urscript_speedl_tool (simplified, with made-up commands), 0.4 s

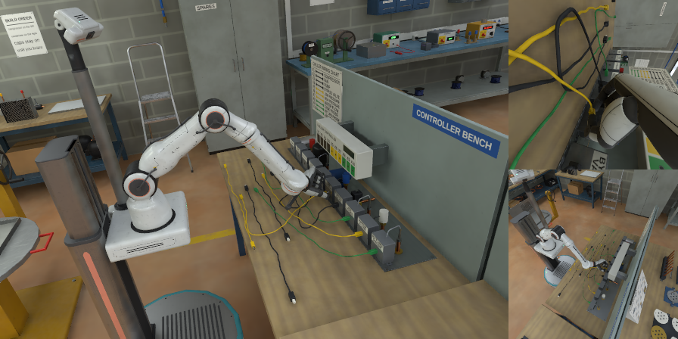R 232 879 1352, 77 62 18, -23 0 97, 1, tips 25 51 154, 26 81 156, 9 65 89, -14 62 79, -31 60 72. Base. Camera 912, -5 47 88, 99 11 0

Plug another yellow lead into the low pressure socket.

speedl(in_tool([-0.003, 0.000, 0.006, 0.00, 0.00, 0.00]), a=5)
rq_move(255)
set_thumb([0.003, 0.021, -0.012])
set_index([0.004, -0.021, -0.014])
set_middle([0.000, 0.000, 0.000])
set_ring([0.000, 0.000, 0.000])
set_little([0.000, 0.000, 0.000])
set_base([0.000, 0.000, 0.000])
